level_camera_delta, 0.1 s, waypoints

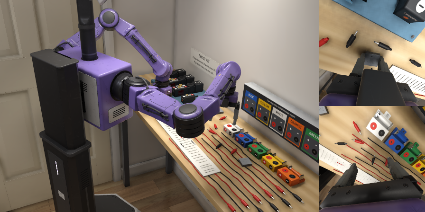R 271 706 1191, 0 100 0, 96 0 -29, 88. L 22 809 1472, 0 100 0, 64 0 -77, 40. Base. Camera 823, 1 48 88, 100 -1 0

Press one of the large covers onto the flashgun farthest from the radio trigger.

R500500500500499500500 L500485500500500500490 B500500500
